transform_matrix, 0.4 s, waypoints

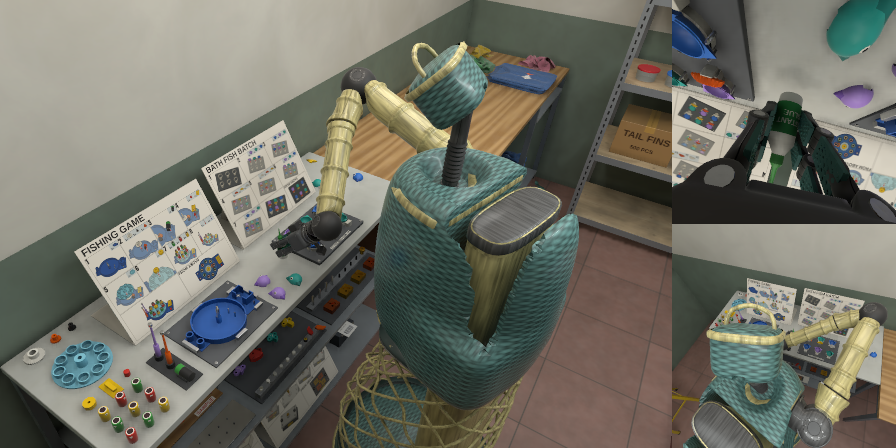R 500 166 85, 71 17 -68, -23 97 0, 29. Camera -512 903 1137, 57 -55 -61, -67 -74 3
matrix: -0.665 -0.227 0.711 0.500 -0.154 0.974 0.166 0.166 -0.730 0.001 -0.683 0.085; gripper: 0.029

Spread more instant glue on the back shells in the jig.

matrix: -0.922 -0.056 0.383 0.467 -0.052 0.998 0.021 0.146 -0.384 0.000 -0.923 0.101; gripper: 0.000
